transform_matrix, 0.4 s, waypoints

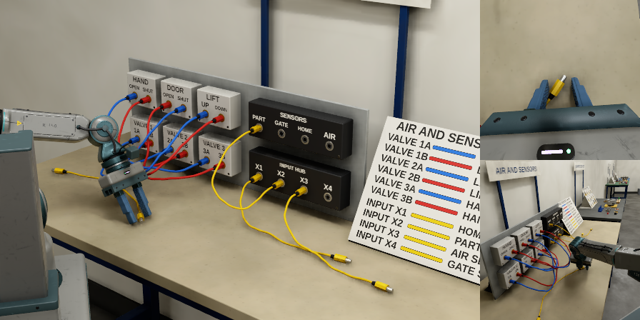R 384 -266 16, -39 -32 -87, -62 79 -1, 39. Base. Camera -1398 -139 847, 91 -19 -36, -21 -98 -1
matrix: -0.687 -0.617 -0.385 0.384 -0.530 0.787 -0.316 -0.266 0.498 -0.013 -0.867 0.016; gripper: 0.039
base: 0.000 0.000 0.000

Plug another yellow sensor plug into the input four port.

matrix: -0.686 -0.617 -0.386 0.384 -0.531 0.787 -0.316 -0.267 0.499 -0.012 -0.867 0.016; gripper: 0.000
